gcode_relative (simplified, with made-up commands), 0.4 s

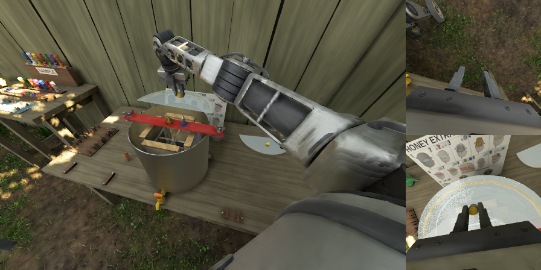R 666 -214 382, 19 -18 -96, -71 -71 -1, 21. L 425 422 200, -1 0 -100, 59 81 0, 40. Base. Head -28 44. Camera 113 -39 671, 64 -34 -69, -47 -88 0

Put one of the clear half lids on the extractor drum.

T1 G91 G1 X1.9 Y5.8 Z-13.7 A-0.1 B0.3 C1.7 S0.0
